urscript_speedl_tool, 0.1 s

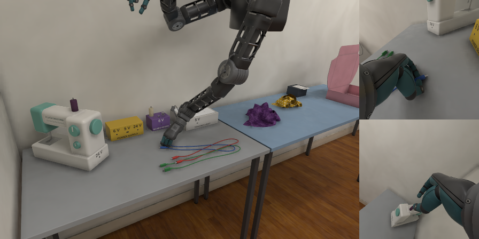R -165 -14 1029, -20 97 -15, -79 -25 -56, 10, tips 15 29 125, 15 65 125, 6 44 75, -10 41 66. L -74 646 1131, -33 93 16, 43 0 90, 0, tips 17 -35 105, 19 -57 107, 7 -43 71, -10 -40 63. Base. Camera 1443, 0 40 92, 100 -1 0

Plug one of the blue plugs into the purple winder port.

speedl(in_tool([0.000, 0.000, 0.000, 0.00, 0.00, 0.00]), a=5) # right
rq_move(228) # right
set_thumb([0.000, 0.000, 0.000]) # right
set_index([0.000, 0.000, 0.000]) # right
set_middle([0.000, 0.000, 0.000]) # right
set_ring([0.000, 0.000, 0.000]) # right
speedl(in_tool([0.000, 0.000, 0.000, 0.00, 0.00, 0.00]), a=5) # left
rq_move(254) # left
set_thumb([0.007, -0.015, -0.006]) # left
set_index([0.004, 0.021, -0.002]) # left
set_middle([0.000, -0.001, -0.023]) # left
set_ring([0.000, 0.000, -0.013]) # left
set_base([0.000, 0.000, 0.00])
